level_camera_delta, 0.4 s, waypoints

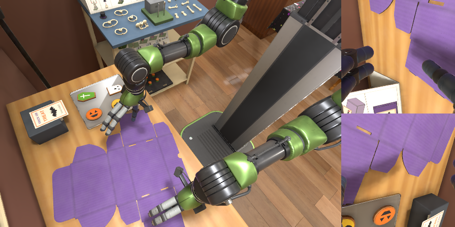R -111 596 302, -36 80 -48, -48 -60 -63, 126, tips 0 -75 146, 12 74 147, -12 74 147. L 42 611 23, -66 68 -33, 61 74 30, 59, tips 0 39 145, 12 -38 146, -12 -38 146. Base. Camera 1486, 9 86 51, 99 -11 0

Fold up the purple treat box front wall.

R428540494505500496500t500500500i500500500m500500500 L426536440496499508499t500500500i500500500m500500500 B500500500
